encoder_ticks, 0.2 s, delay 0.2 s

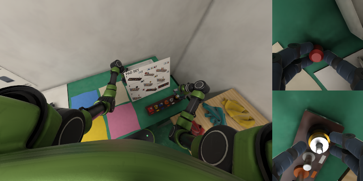R joints 23 5 107 41 -103 109, 488 -316 872, 0 0 -100, -49 -87 0, 34, tips 0 -26 146, 12 26 147, -12 25 146. L joints 3 24 73 40 -100 87, 606 179 819, 0 0 -100, -9 -100 0, 12, tips 0 16 145, 12 -15 146, -12 -13 146. Torso joints 628. Base. Head 8 62. Camera 98 9 1615, 46 7 -88, 14 -99 0
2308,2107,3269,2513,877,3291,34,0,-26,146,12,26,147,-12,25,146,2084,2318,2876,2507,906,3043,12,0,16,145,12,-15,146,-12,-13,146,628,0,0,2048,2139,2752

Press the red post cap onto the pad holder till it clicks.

2307,2109,3280,2514,869,3303,40,0,-29,146,12,29,147,-12,28,146,2086,2320,2892,2510,892,3053,0,0,1,139,12,-1,141,-12,-1,141,629,0,0,2048,2139,2752
